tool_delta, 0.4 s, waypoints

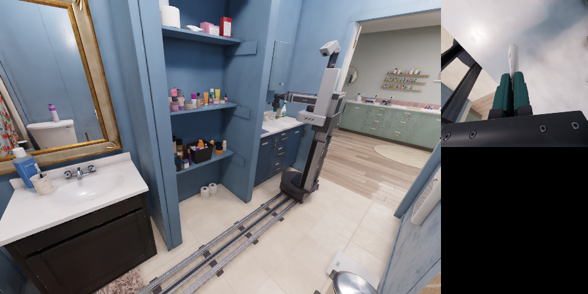R 721 447 2140, 0 100 0, -31 0 95, 5. Base. Camera 754, 1 42 91, 100 -3 0

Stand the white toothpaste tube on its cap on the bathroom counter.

R500500548500500500495 B500499500
